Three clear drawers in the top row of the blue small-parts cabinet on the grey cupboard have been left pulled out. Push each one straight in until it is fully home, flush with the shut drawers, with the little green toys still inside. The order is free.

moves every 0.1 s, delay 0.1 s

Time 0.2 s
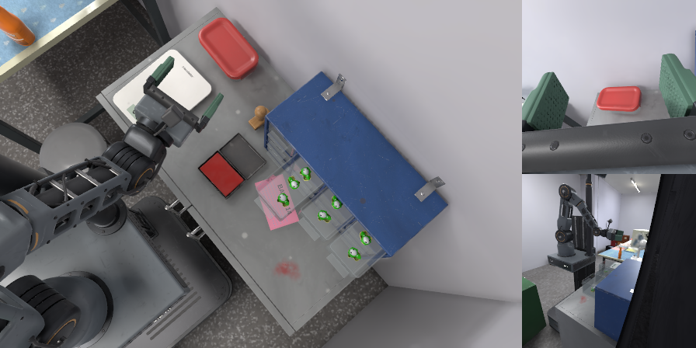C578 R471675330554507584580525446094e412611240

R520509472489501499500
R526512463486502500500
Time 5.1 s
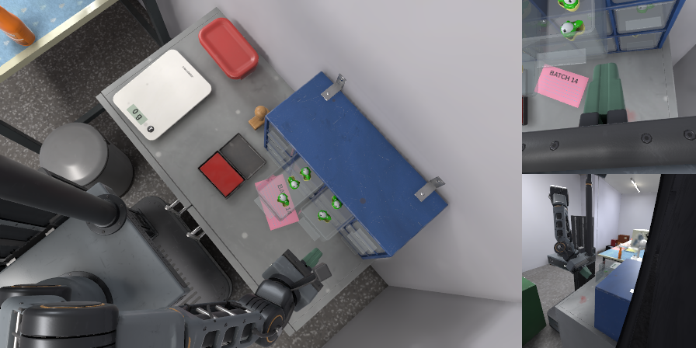C578 R526719256558558557570500429000e448623227

R503501521
R514501519500499500500
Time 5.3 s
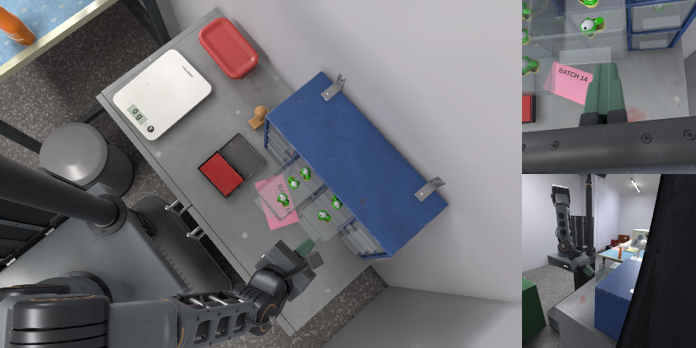C578 R525719261557559557571500430000e446622229

R521500519501499499500
R525500521
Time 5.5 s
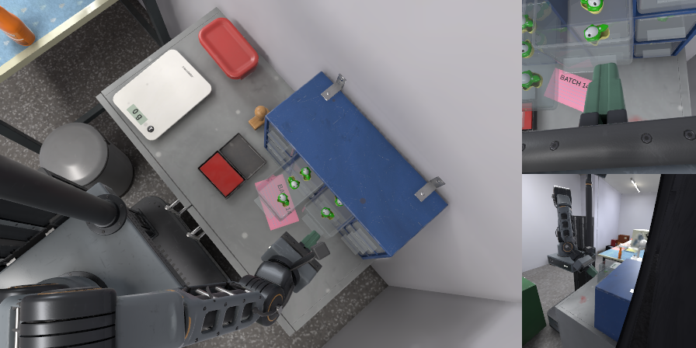C578 R528719264557559558572500430000e448623231

R524500520501500499500
R521500517
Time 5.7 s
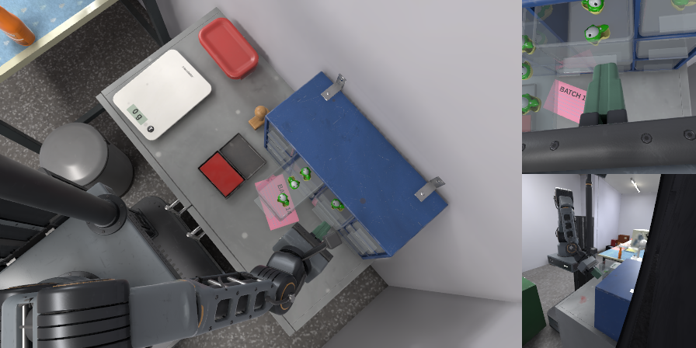C578 R535719270557558558572500430000e452626234

R516499514
R511499509
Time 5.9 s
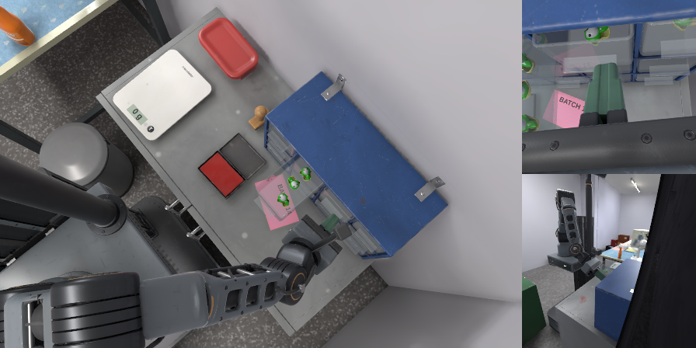C578 R538719273557558559572500430000e453627235

R505499504
R504499503501500499500
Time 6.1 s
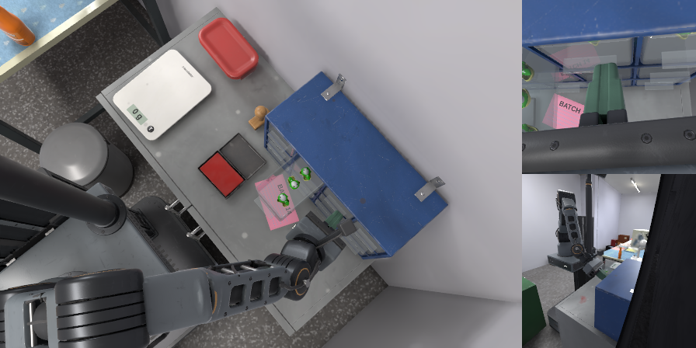C578 R539719274557558558572500430000e454628236

hold
hold
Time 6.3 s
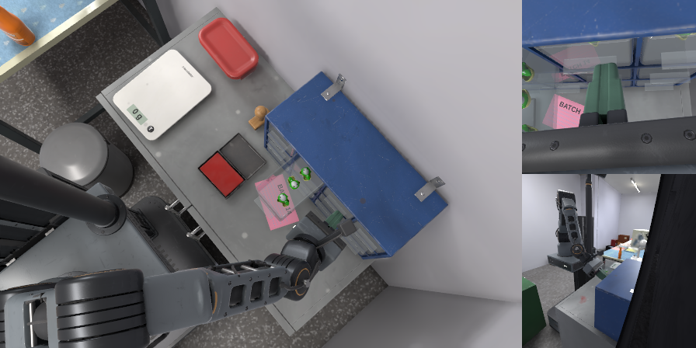C578 R539719274557557559572500430000e455628236

R493500495500498500500
R481500487500497500500
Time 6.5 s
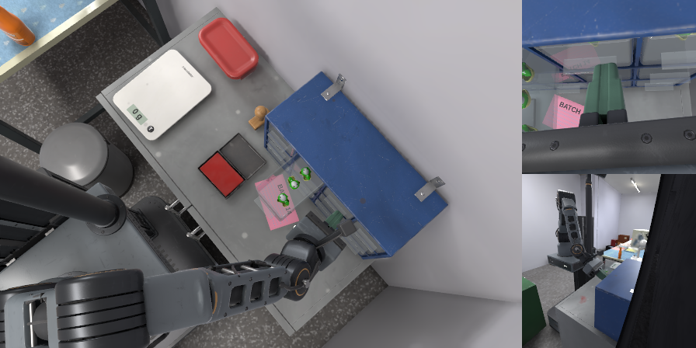C578 R539719274557557559572500431000e455629236

R466500481499496501500
R456499479499494501500
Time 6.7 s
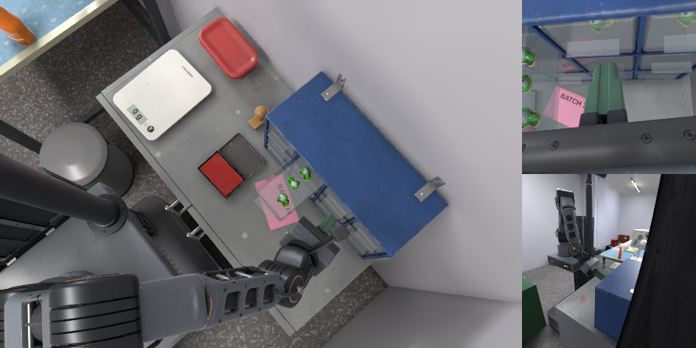C578 R534720270555558560574500432000e453627234

R450500484499493501500
R448500490499494501500
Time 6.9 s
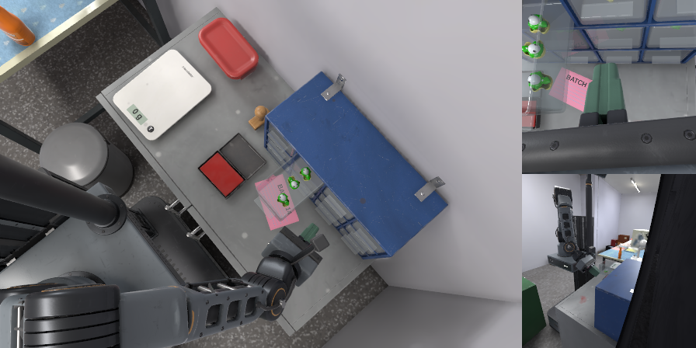C578 R521719266551559563578500437000e446622231

R448500499498494501500
R450500508498493501500
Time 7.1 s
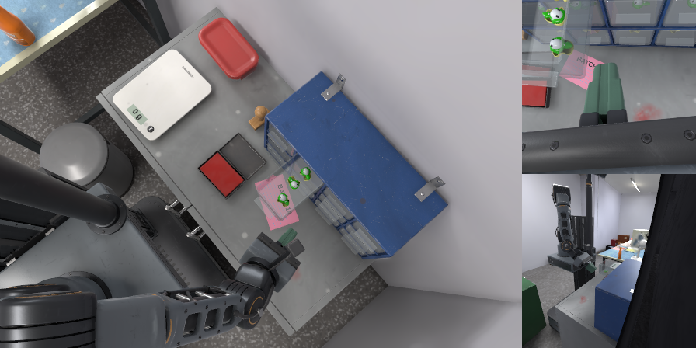C578 R513719265549559564579500439000e443620230

R460501517499494502500
R473501523499495502500
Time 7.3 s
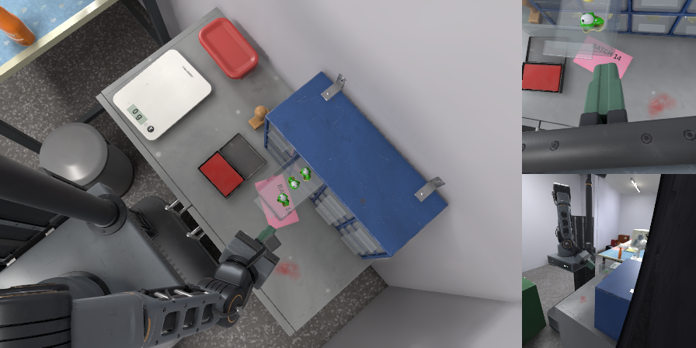C578 R503719267546561565582499443000e438617230

R492501523
R507500520500498500500
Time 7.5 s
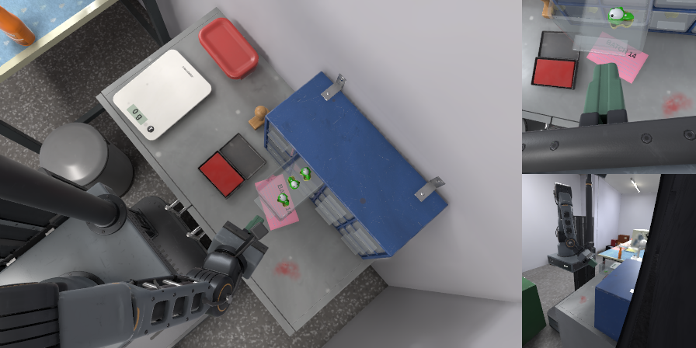C578 R499720274543562566584500446000e435616233

R516500518
R521500518501499500500
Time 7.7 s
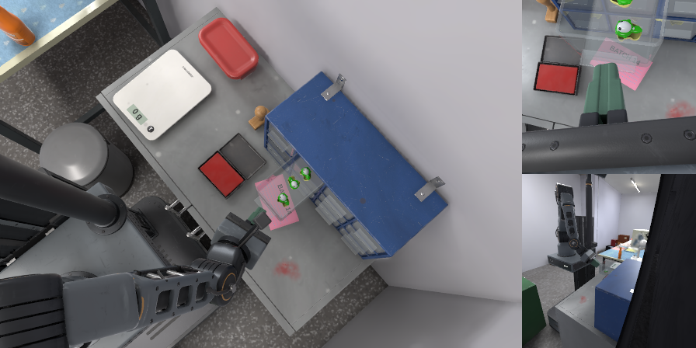C578 R501720277542561567584500447000e436616234

R523500520502500499500
R525500522
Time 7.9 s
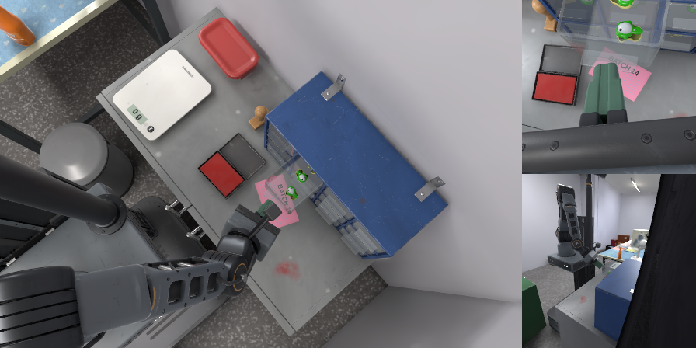C578 R506720281542561567585500447000e439618236

R527500523501500499500
R526500522501500499500
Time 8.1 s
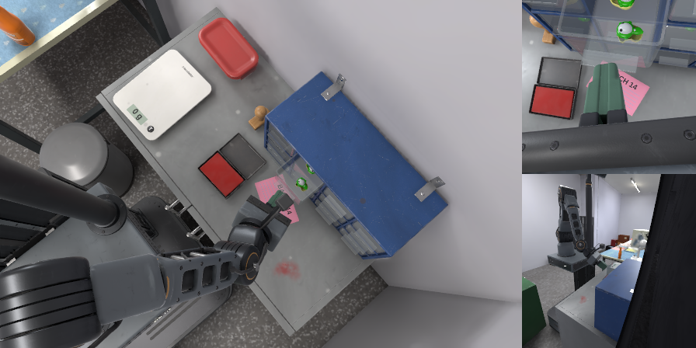C578 R511720286543560568585500447000e442620238

R523499519502500499500
R519499516
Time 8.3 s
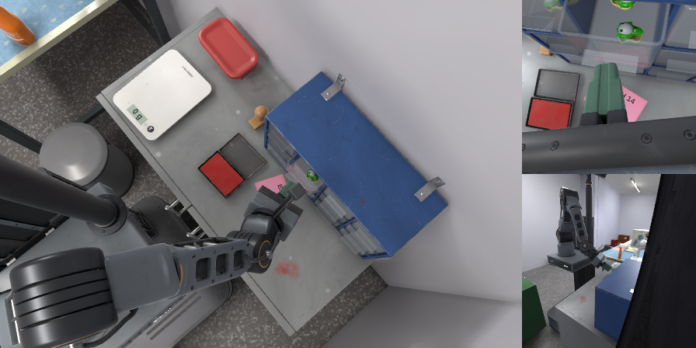C578 R517720290543559568585500447000e446623240

R514499512
R510500508
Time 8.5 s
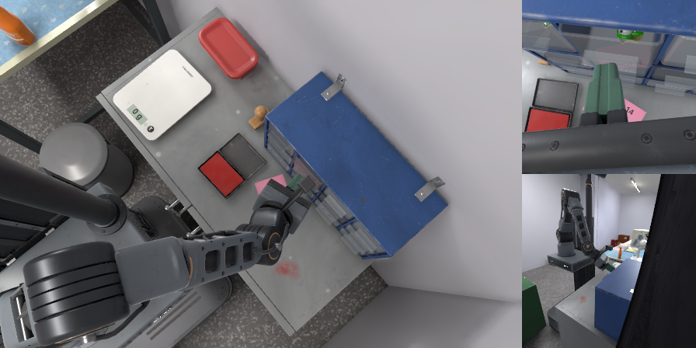C578 R521719294543558569585500447000e448625242

hold
hold
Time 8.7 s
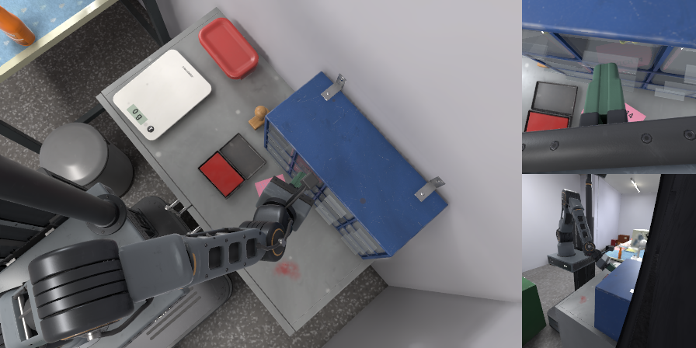C578 R522720294543559569585500447000e449626243

R496498495500500499540
R487497488500500500540
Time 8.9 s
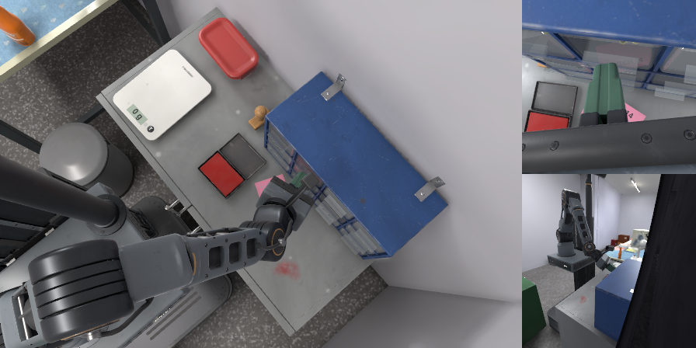C578 R521719294543558569585500447000e448625242

R477495480499500501540
R472492477499500500540
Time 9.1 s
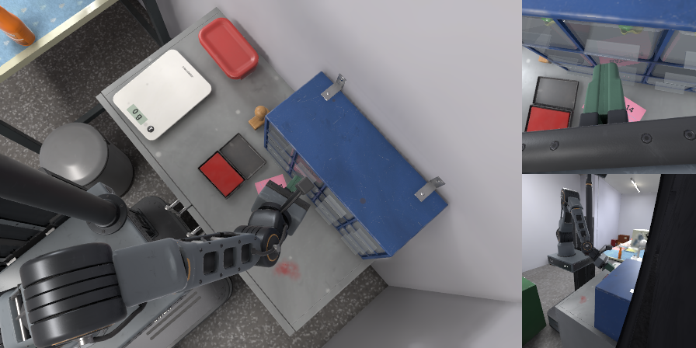C578 R518719291543559569585500447003e447624241

R472488476499500500540
R474485478499500501540
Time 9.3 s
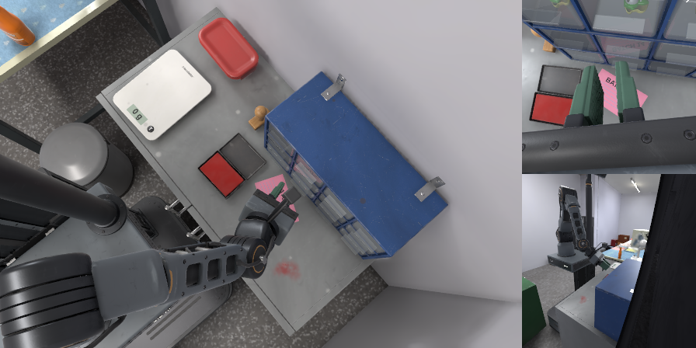C578 R512717286543559568585500447021e443621239

R478483481499500501540
R482484485499500501540
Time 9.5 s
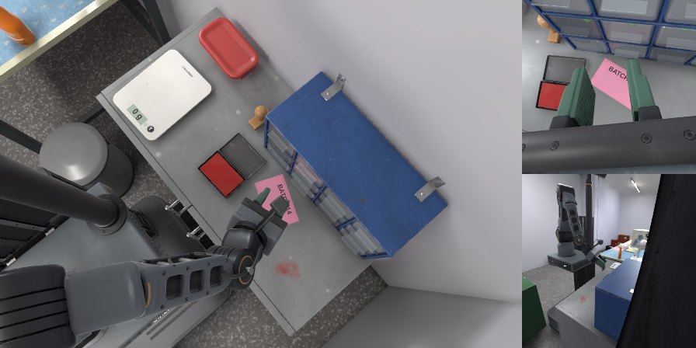C578 R507713281543560568585500447039e437617236

R487488489499500501540
R492492493499500501540
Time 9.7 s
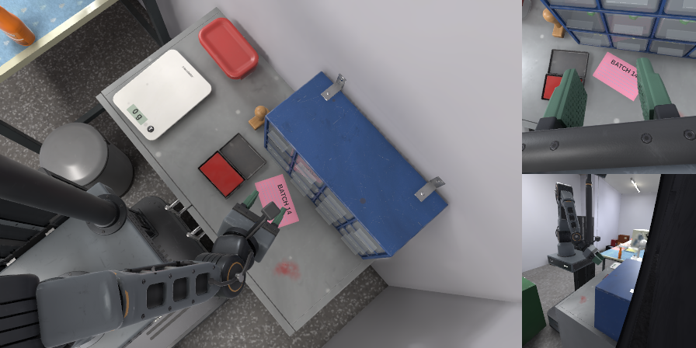C578 R502710278543561567585500447061e429614233

R496495497500500500533
hold
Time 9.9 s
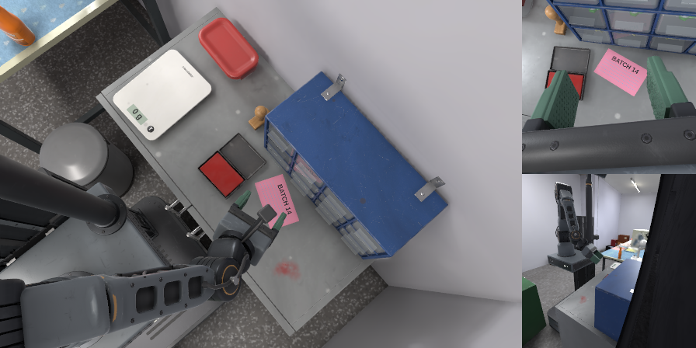C578 R502708277542561567584500447075e428613232

hold
hold
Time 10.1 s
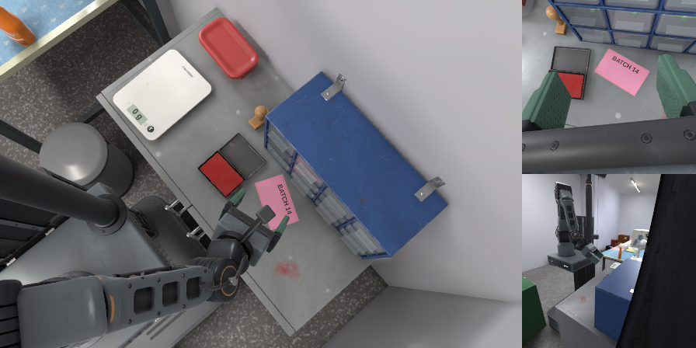C578 R501708277543561567584500447094e427613232

hold
hold
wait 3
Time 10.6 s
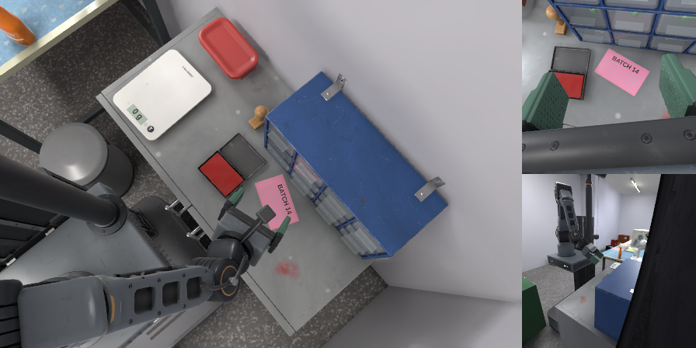C578 R501708277543561567585500447094e427613232

hold
hold
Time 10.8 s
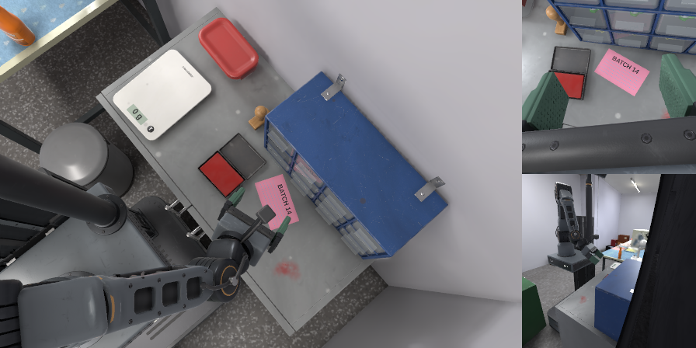C578 R501708277543561567585500447094e427613232

hold
hold
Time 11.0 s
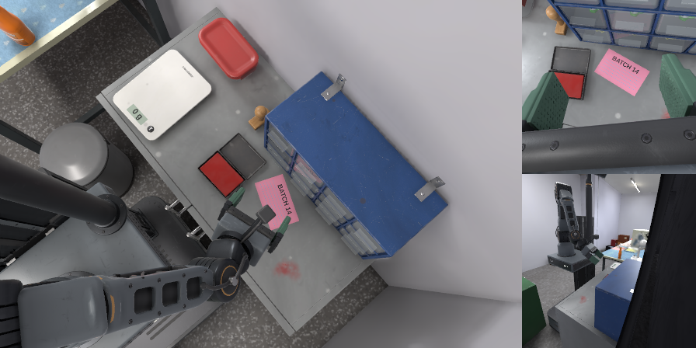C578 R501708277543561567585500447094e427613232

hold
hold
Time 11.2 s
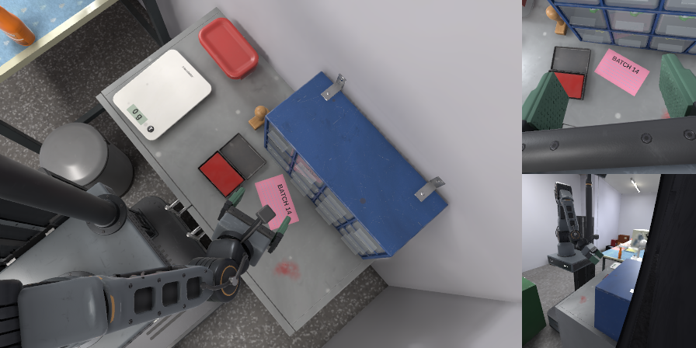C578 R501708277543561567585500447094e427613232

hold
hold
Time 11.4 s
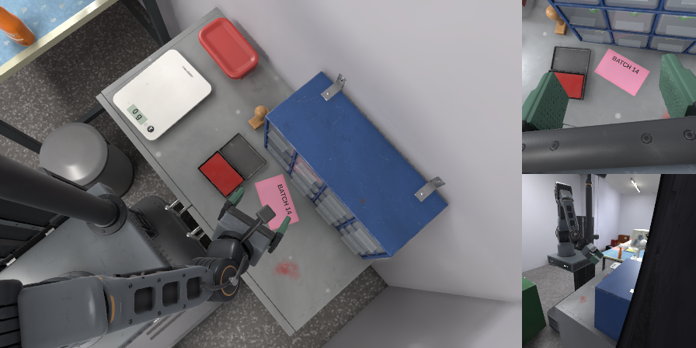C578 R501708277543561567585500447094e427613232

done
